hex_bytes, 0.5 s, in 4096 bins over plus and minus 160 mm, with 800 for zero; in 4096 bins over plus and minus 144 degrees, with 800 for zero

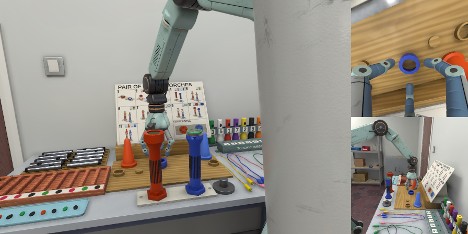R -71 278 757, 0 100 -1, -78 1 62, 66, tips 0 -41 146, 36 20 147, -35 21 146. Base. Camera 351, -1 19 98, 100 3 0

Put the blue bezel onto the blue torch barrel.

7B680C8BF8018047DA887800800800800800800800800800800800800
